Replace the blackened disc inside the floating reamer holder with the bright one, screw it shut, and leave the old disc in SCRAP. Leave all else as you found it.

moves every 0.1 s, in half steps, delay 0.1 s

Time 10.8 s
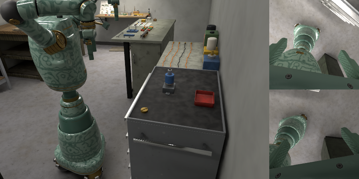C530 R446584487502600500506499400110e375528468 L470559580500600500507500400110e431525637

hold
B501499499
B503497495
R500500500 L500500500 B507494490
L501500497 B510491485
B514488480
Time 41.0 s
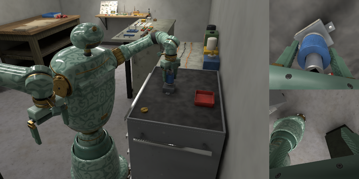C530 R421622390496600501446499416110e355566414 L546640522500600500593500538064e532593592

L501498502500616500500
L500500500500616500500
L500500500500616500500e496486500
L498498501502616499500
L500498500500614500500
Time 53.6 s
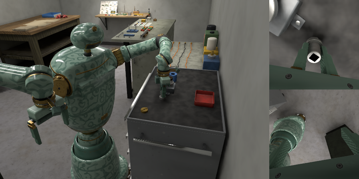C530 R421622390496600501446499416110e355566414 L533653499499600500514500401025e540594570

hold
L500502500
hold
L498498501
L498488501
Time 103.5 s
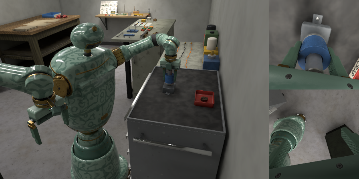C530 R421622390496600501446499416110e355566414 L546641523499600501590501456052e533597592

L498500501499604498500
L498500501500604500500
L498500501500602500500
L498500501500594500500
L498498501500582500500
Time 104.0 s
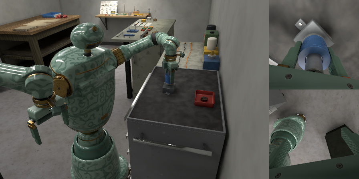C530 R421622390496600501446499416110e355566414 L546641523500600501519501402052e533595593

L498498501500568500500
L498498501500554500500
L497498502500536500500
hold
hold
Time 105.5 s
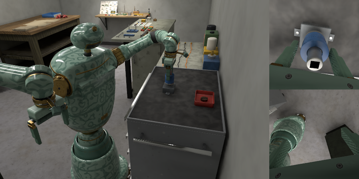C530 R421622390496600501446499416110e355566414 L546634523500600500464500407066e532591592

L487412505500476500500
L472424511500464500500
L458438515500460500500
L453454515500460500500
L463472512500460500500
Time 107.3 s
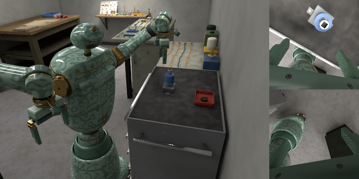C530 R421622390496600501446499416110e355566414 L535610526500600500508500400100e527580593

done
